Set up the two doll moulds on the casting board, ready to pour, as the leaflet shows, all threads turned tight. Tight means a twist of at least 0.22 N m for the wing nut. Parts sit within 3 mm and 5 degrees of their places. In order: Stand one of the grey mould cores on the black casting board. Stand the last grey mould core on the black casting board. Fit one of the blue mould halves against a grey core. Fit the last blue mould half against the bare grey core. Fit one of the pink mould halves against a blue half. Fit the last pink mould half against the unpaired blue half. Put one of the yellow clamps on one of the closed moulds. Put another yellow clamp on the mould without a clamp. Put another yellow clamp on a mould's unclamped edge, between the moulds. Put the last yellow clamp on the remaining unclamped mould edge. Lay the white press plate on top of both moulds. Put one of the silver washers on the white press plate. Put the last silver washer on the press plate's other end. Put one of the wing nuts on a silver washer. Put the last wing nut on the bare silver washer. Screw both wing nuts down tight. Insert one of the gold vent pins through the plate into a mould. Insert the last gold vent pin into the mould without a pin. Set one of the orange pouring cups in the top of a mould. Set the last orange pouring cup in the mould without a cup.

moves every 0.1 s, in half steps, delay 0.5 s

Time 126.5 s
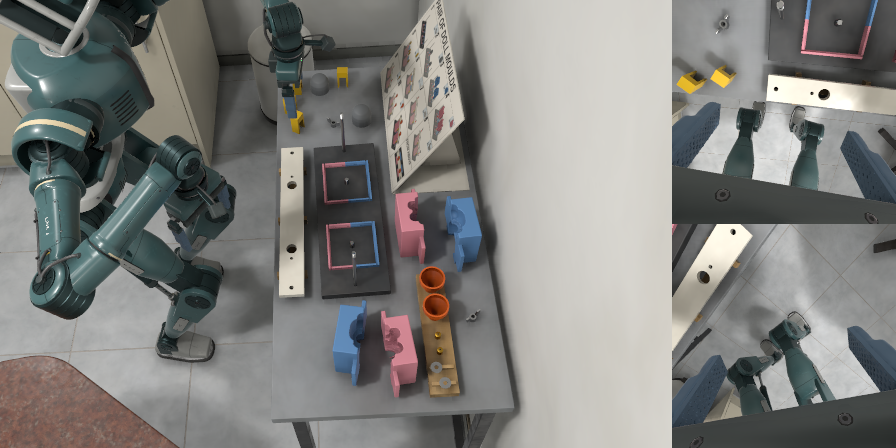C557 R422784430500600500444500417110e370754381 L463784519500600500493500400110e434740587

B534466525
B536464526
B537463527
B538462528
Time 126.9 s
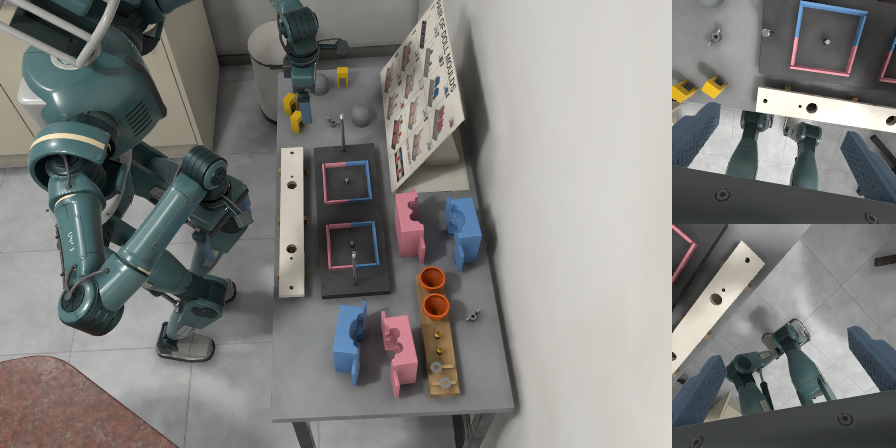C557 R437784423500600500448500414110e389754371 L473784513500600500499500400110e440740580

B538462528
B537462527
B536463527
B535465526
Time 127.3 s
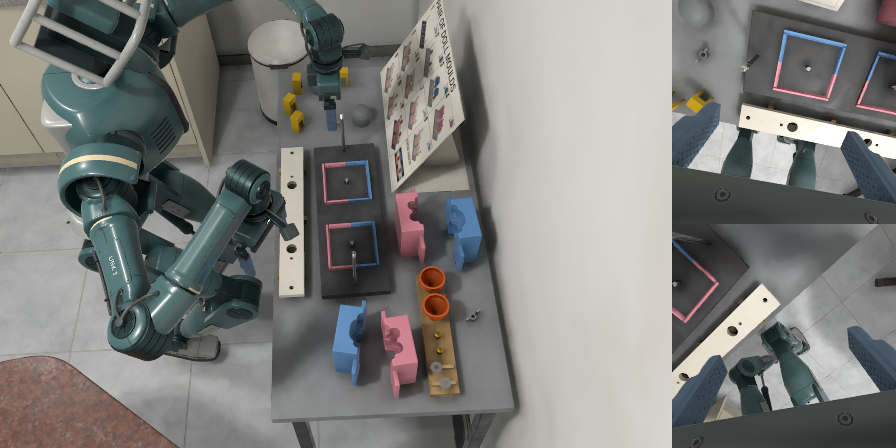C557 R454784415500600500454500411110e406754362 L485784508500600500505500400110e446740573

B534467525
B531469522
B527472520
B523476518
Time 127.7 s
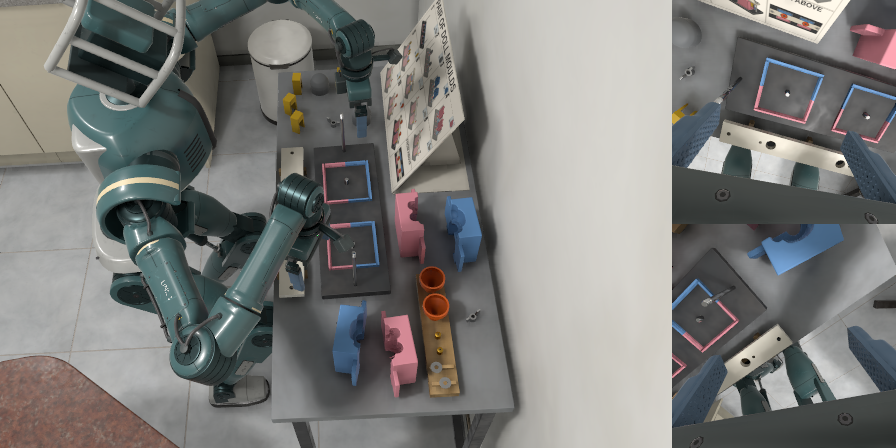C557 R477784408500600500461500408110e433754350 L500785503500600500513500401110e456740564

B520480515
B516484512
B512488508
B507492505
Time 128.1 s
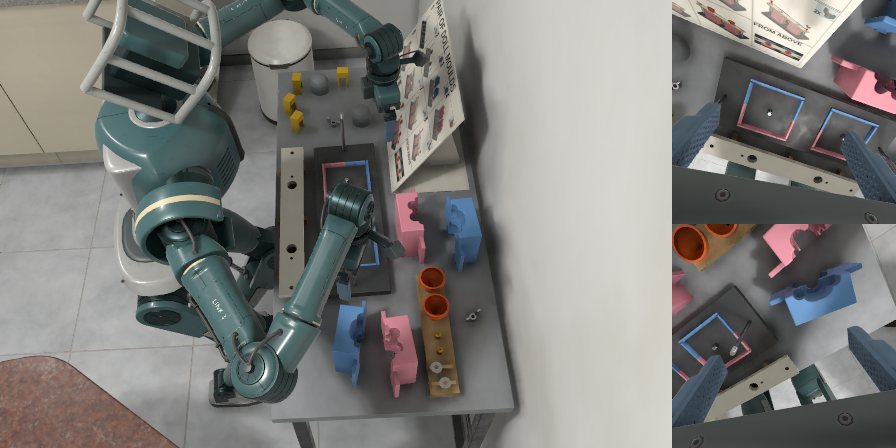C557 R497784403500600500468500405110e458754342 L513785499500600500520500402110e465740557

hold
hold
hold
hold
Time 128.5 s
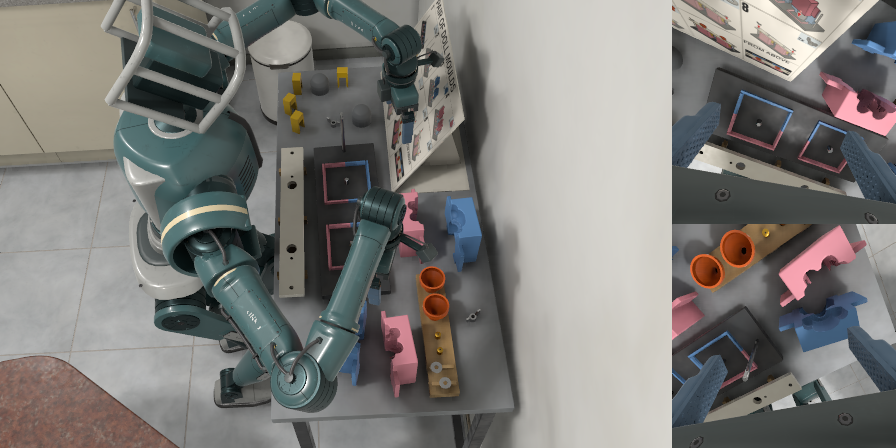C557 R508784401500600500472500404110e474754338 L520785498500600500524500403110e471740553

hold
R493510496500498503500 L493506512500500500460
R484524492501498508500 L484514528500500500460
R469546484503496518500 L470528555500498500460
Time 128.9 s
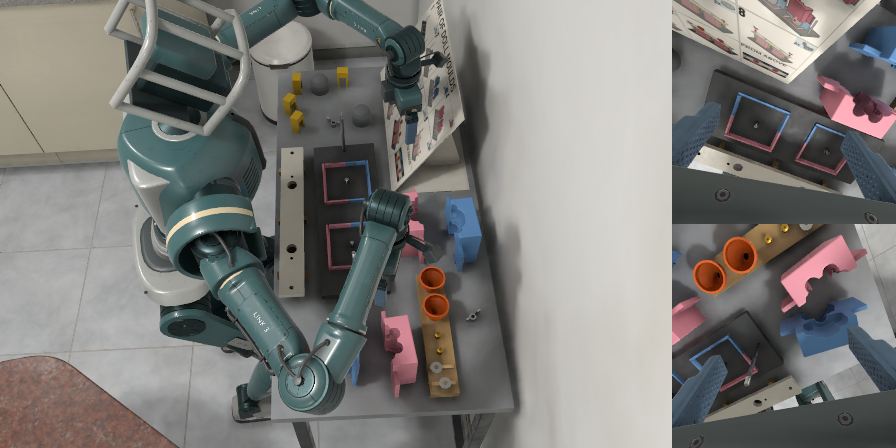C557 R510784400500600500472500404110e477754337 L521784497500600500524500403110e472740552

R455564476504492524500 L457540576500498500466
R443578471505490528500 L446548593500498500500
R440584469506490531500 L442550598500498500500
R440582469507492532500 L443552601500496500500
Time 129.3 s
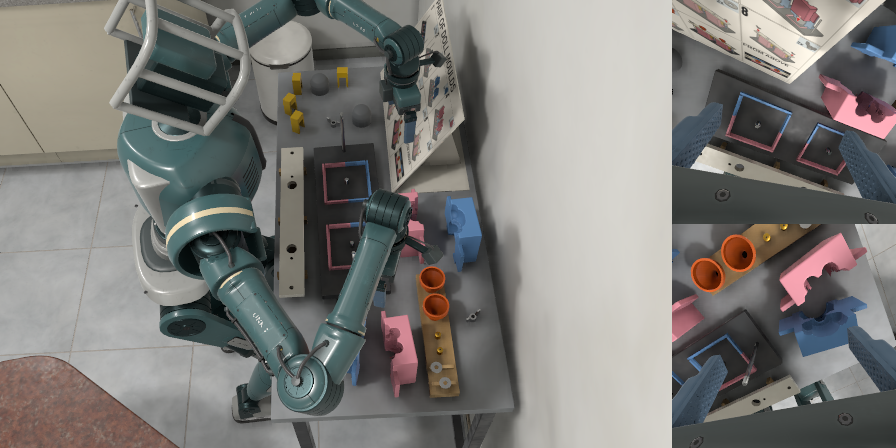C557 R509786400499600500473500404110e476754337 L520785499500600500524500403102e472740553

R448572472508492528500 L443552601
R463552479505494519500 L443550601500498503500e409524560
R477532486503496513500 L443550601500498503500e405522551
R491514495 L443552601502496501500e401522545
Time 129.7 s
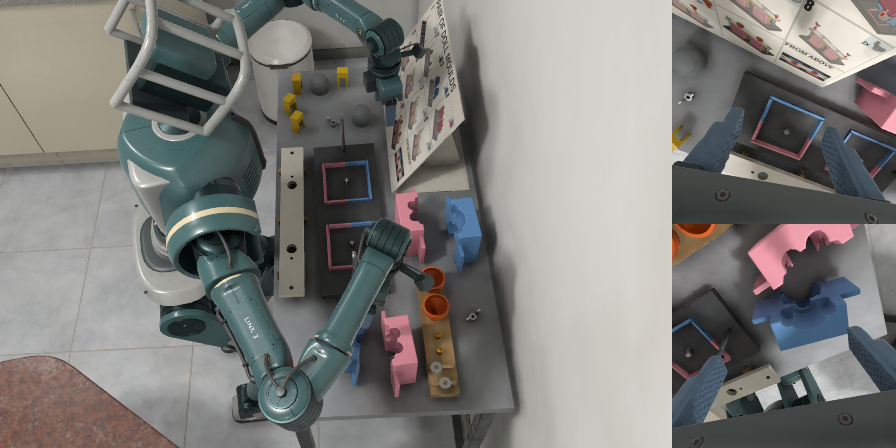C557 R499800395481598503479499402110e469757333 L511794515501600500526500403066e462745567

L441552599e401518535
R500500500 L443550601500498500500
L443552601500498500500
L443552601500496500500
